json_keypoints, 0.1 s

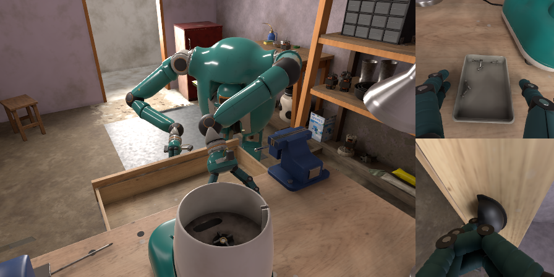R 435 -167 33, 91 29 -29, 28 9 96, 0, tips 0 5 137, 12 -31 60, -12 -31 59. L 723 157 184, 59 46 -67, 62 -78 1, 125, tips 0 71 146, 12 -71 147, -12 -71 147. Camera 1330 284 737, -83 -27 -49, -30 95 -3
{"right": {"points": [326.1, -201.0, 68.8, 432.6, -167.4, 23.8, 438.2, -165.7, 43.0], "thumb": [0.0, 4.9, 136.7], "index": [11.5, -31.2, 59.9], "middle": [-11.5, -31.2, 58.7]}, "left": {"points": [652.5, 102.3, 264.8, 767.8, 100.3, 185.0, 677.7, 214.1, 184.0], "thumb": [0.0, 71.5, 145.8], "index": [11.5, -71.0, 146.7], "middle": [-11.5, -70.8, 146.8]}}

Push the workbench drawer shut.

{"right": {"points": [325.7, -201.3, 69.4, 432.2, -167.7, 24.3, 437.9, -165.9, 43.4], "thumb": [0.0, 11.9, 133.3], "index": [11.5, -4.2, 27.9], "middle": [-11.5, -3.3, 26.5]}, "left": {"points": [652.4, 102.3, 265.1, 768.0, 99.9, 185.2, 677.3, 214.5, 184.2], "thumb": [0.0, 72.3, 145.1], "index": [11.5, -71.6, 146.9], "middle": [-11.5, -70.7, 147.0]}}
